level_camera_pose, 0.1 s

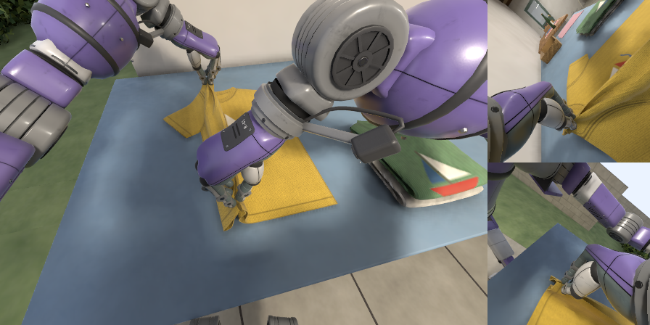R -17 258 134, 0 100 -1, -97 0 -22, 0, tips 14 35 125, 21 50 125, 2 51 126, -12 48 122. L -100 260 496, -5 97 23, -97 0 -22, 0, tips 16 -38 126, 21 -53 126, 5 -50 127, -12 -47 122. Base. Head 0 52. Camera 325, 0 79 62, 100 0 0
R496564283500600499403500478000t500500500i500500500m500500500r500500500 L475565374495597523403500478000t500500500i500500500m500500500r500500500 B500500500 E500500

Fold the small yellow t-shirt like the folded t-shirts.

R498562284500600499403500478000t505538481i497479489m502489494 L478562375494597525403500478000t504457479i497525488m500513493
